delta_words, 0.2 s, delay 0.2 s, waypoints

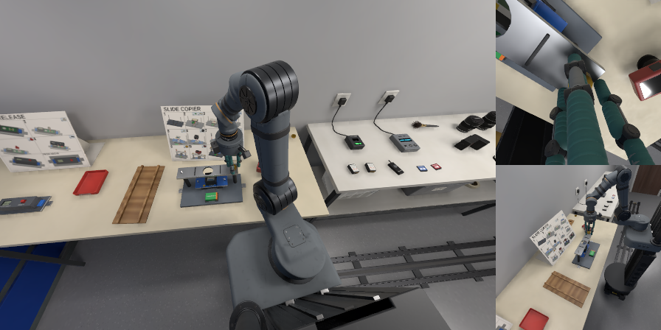R -67 612 442, 1 100 1, 2 -1 100, 39. Base. Head -13 54. Camera 761, 0 80 59, 100 0 0

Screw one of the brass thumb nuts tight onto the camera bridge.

R left 1 tipaway 0 close 16 B500500500 E497500
